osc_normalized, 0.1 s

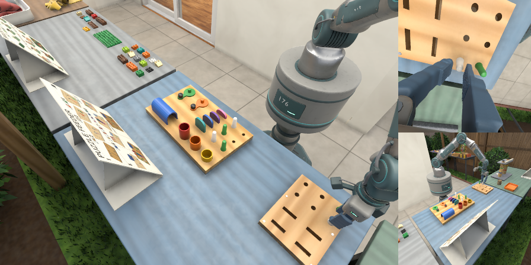R 482 397 79, -5 2 -100, -100 -2 5, 26. Base. Camera 948 294 729, -42 -47 -78, -76 65 1

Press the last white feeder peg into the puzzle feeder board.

[0.003, 0.001, -0.038, 0.000, 0.000, 0.000, 0.42, 0.000, 0.000, 0.000]
